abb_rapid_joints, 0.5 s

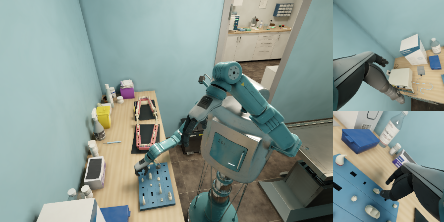R joints 16 21 -4 103 -2 -88 40, 479 -370 94, -1 0 -100, 80 -61 -1, 12, tips 15 28 125, 15 65 125, 6 43 74. L joints 139 -15 -66 20 71 -102 34, 485 -5 693, 8 0 -100, -100 0 -8, 96, tips 15 12 123, 21 -106 124, 4 -106 125. Torso joints 488. Base. Camera 873 234 1108, -59 -56 -58, -69 73 -1
T_ROB_R: MoveAbsJ [15.6,21.0,-3.6,102.9,-2.3,-87.8,40.5], vmax, fine, tool0;
T_ROB_R: g_MoveTo 11.6;
T_ROB_R: Set_thumb [15.4,27.9,124.6];
T_ROB_R: Set_index [15.2,65.5,125.3];
T_ROB_R: Set_middle [6.2,43.5,74.1];
T_ROB_L: MoveAbsJ [138.5,-14.7,-66.4,19.6,70.8,-102.3,33.5], vmax, fine, tool0;
T_ROB_L: g_MoveTo 96.0;
T_ROB_L: Set_thumb [15.2,12.0,123.1];
T_ROB_L: Set_index [21.2,-105.7,124.2];
T_ROB_L: Set_middle [4.1,-106.2,125.3];
Set_torso [487.9];
Set_base [0.0,0.0,0.0];

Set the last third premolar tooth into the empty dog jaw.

T_ROB_R: MoveAbsJ [14.3,20.5,-3.6,101.1,-2.8,-84.3,41.0], vmax, fine, tool0;
T_ROB_R: g_MoveTo 10.7;
T_ROB_R: Set_thumb [15.4,28.4,124.6];
T_ROB_R: Set_index [15.2,65.8,126.0];
T_ROB_R: Set_middle [5.7,43.9,73.8];
Set_base [-0.2,0.0,0.0];
